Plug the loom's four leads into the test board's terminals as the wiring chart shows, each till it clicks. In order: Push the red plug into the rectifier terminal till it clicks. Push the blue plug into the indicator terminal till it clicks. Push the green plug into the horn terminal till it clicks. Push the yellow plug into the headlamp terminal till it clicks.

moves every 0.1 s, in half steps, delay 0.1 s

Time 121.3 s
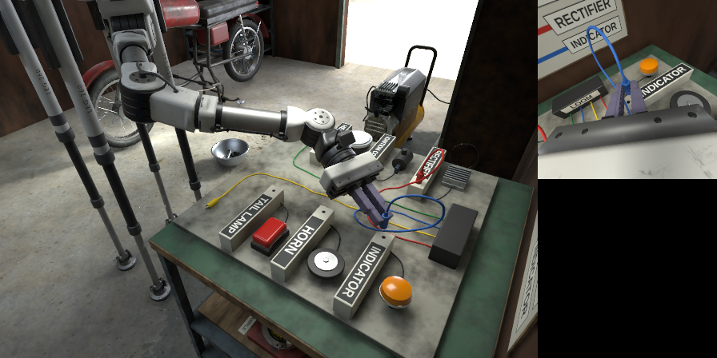C537 R548614360544539419412500452012e434573416

hold
R502504501
R505510505
R507516504e509498504
R509520502e512498505
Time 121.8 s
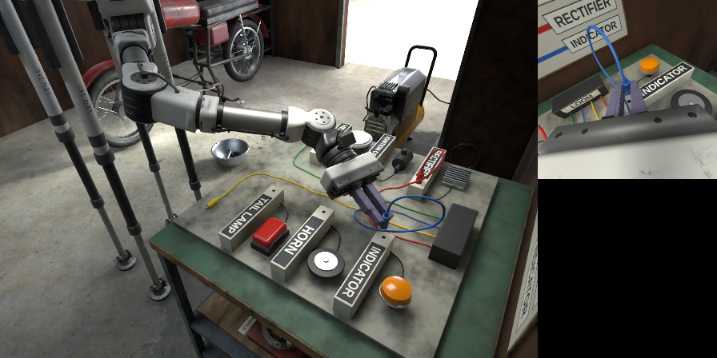C537 R548615361544539419412500452012e434573417

R507522502e514496505
R505520503e509498504
R502516501e505498503
R500514500e507498502
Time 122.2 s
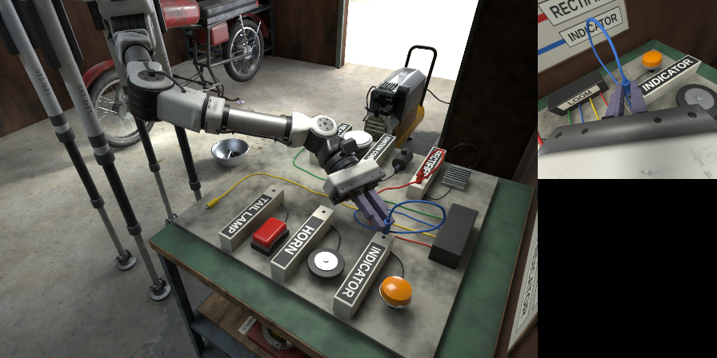C537 R550619361544539419412500452012e437573418

R498514501e504498501
R500514500e502498501
R500520500e507500502
R500526500e505502503
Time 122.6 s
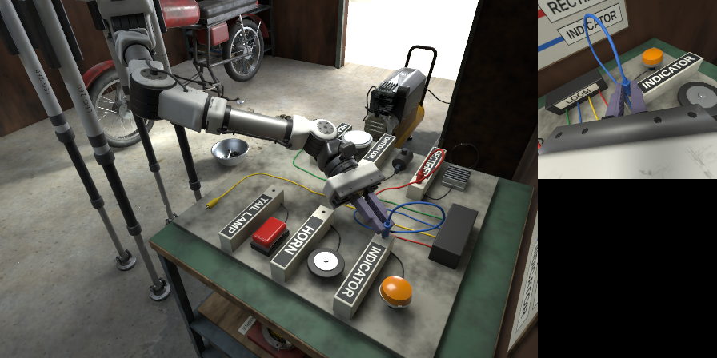C537 R550621361544538419412500452012e438572418

R499534498e509504504
R502530499e509502504
R502532499e507504504
R502538499e507506504
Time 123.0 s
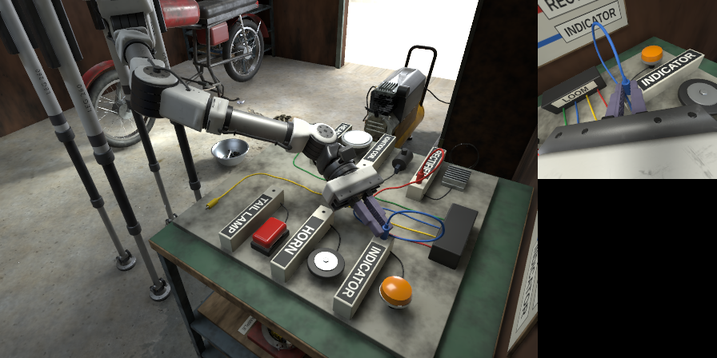C537 R550623361544537418412500452012e439571418

R501542498e507506504
R501546498e507508504
hold
hold
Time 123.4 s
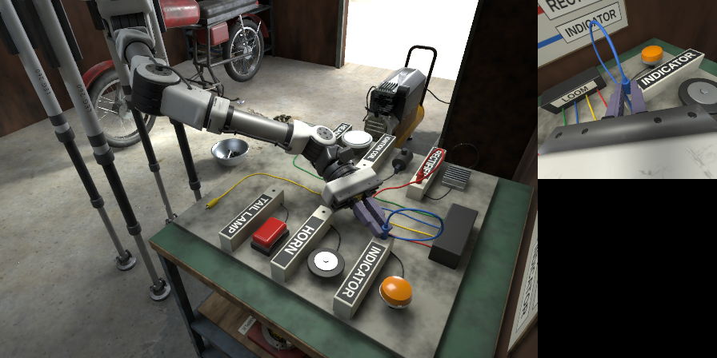C537 R550623362545535418412500452012e440571419

hold
R501530498e507488502
R501518498e509470502
R501508498e504472501
